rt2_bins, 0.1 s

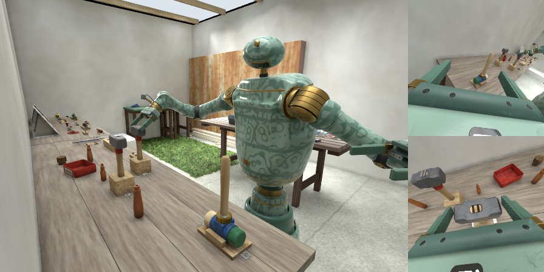R 596 -338 247, 74 23 -63, 29 -96 0, 110. L 205 528 298, 90 -44 -7, -43 -90 7, 110. Base. Camera 698 768 452, -38 -89 -23, -92 39 0

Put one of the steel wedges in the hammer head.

0 122 116 132 128 128 128 0 128 128 128 128 128 128 0 128 128 128
